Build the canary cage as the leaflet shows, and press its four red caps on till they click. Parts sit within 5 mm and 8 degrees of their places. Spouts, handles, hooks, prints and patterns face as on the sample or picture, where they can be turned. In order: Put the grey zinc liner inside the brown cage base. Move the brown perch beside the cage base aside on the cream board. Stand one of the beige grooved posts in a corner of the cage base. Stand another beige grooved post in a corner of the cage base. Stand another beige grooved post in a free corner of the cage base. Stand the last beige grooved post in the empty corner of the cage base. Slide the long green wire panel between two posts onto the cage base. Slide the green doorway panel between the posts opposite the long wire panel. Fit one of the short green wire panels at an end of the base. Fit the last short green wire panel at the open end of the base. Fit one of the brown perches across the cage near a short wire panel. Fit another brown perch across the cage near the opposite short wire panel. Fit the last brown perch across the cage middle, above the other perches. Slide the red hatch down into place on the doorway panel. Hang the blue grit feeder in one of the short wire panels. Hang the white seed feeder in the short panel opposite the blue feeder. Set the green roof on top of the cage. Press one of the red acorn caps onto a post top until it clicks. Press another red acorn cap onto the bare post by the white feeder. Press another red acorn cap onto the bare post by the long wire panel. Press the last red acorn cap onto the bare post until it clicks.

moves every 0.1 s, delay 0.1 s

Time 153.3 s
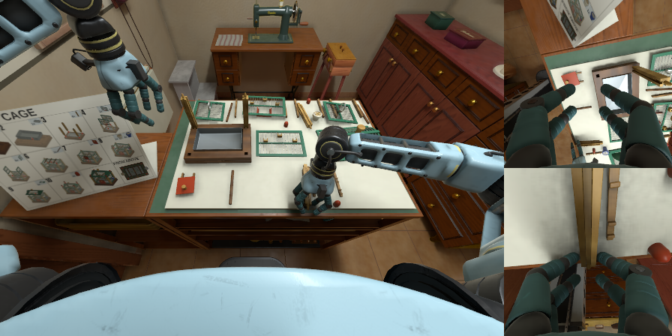C557 R546627296496594466599500488023t518481631i519520631m481518631r481482631e614560279 L437570336500600500520500598034t519525631i519475631m481475631r481525631e390534279 E500557

Ri500496500m500495500r500505500 L500500499
Rt500504500i500496500r500505500
Rt500499500i500501500m500495500r500505500
Rm500495500r500505500
Rr500505500
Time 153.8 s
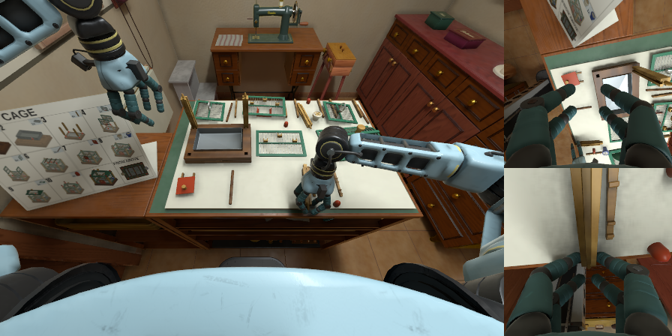C557 R546627296496594466599500488017t518484631i519518631m481512631r481489631e614560279 L437570336500600500520500598034t519525631i519475631m481475631r481525631e390534279 E500557

Rm500495500r500505500
Rm500495500r500505500
Rt500505499i500492498m500492497r500508497
Rt500518492i500473487m500475484r500526483
Rt500528484i500459473m500462468r500539467
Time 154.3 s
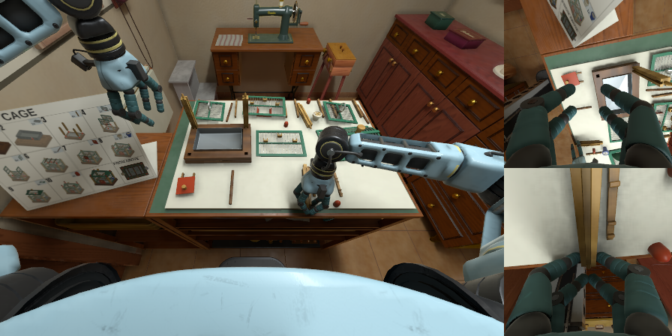C557 R546627296496594466599500488018t518484630i519518631m481507631r481494632e614560279 L437570336500600500520500598034t519525631i519475631m481475631r481525631e390534279 E500557

R500495499t500528483i500459471m500461466r500539465
R500489499t500521489i500466480m500468476r500533475
R500481499t500515494i500473487m500475484r500526483
R500477499t500511496i500478490m500480488r500521487
R500481499
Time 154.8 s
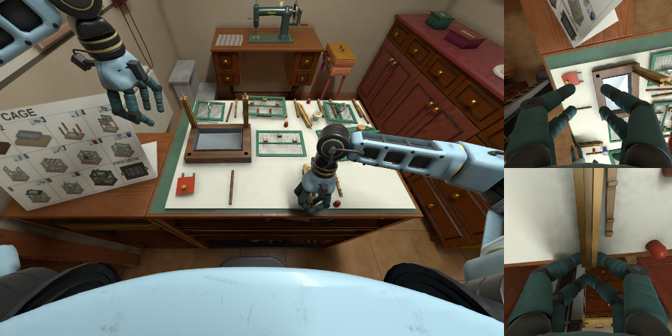C557 R546624296496594466599500488012t518487629i519516630m481505630r481496630e615559278 L437570336500600500520500598034t519525631i519475631m481475631r481525631e390534279 E500557

R501488499
hold
hold
hold
hold
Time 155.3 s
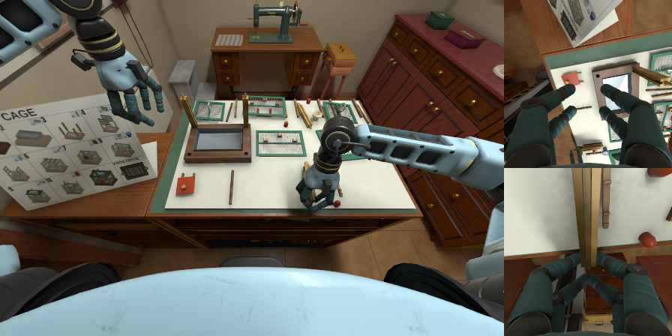C557 R546619296496594466599500488013t518486630i519516630m481506630r481495630e615558278 L437570336500600500520500598034t519525631i519475631m481475631r481525631e390534279 E500557

R494489511500506505500 L495495501502501506500
R486479525499512511500 L489493503505502513500e505490502
R476470541497520517500e496495506 L481501507509504522500
R468466553496526521500e492495511 L475514510512507529500
R462465560494529524500t500516493i500474487m500475484r500525483 L473523512515510533500
R457465562492530526500t500519491i500469483m500471480r500529479 L474527512517513535500
